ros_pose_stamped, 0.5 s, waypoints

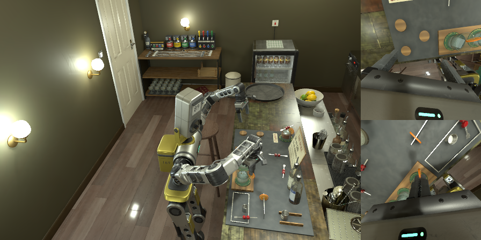R 418 -128 161, 0 0 -100, -61 -79 0, 4. L 366 368 204, 20 -8 -98, -36 -93 0, 110. Base. Camera 361 -1300 1249, -22 82 -54, 98 20 -8
right_pose: {position: {x: 0.4178, y: -0.1281, z: 0.1610}, orientation: {x: -0.946, y: 0.325, z: 0.001, w: 0.000}}
right_gripper: {position: 0.0037}
left_pose: {position: {x: 0.3663, y: 0.3676, z: 0.2044}, orientation: {x: 0.978, y: -0.180, z: 0.106, w: 0.019}}
left_gripper: {position: 0.1099}
base: {forward: 0.0000, left: 0.0000, turn_left: 0.000}

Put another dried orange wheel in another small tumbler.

right_pose: {position: {x: 0.3979, y: -0.0851, z: 0.1709}, orientation: {x: -0.912, y: 0.411, z: 0.002, w: 0.001}}
right_gripper: {position: 0.0043}
left_pose: {position: {x: 0.3660, y: 0.3676, z: 0.2044}, orientation: {x: 0.978, y: -0.180, z: 0.106, w: 0.019}}
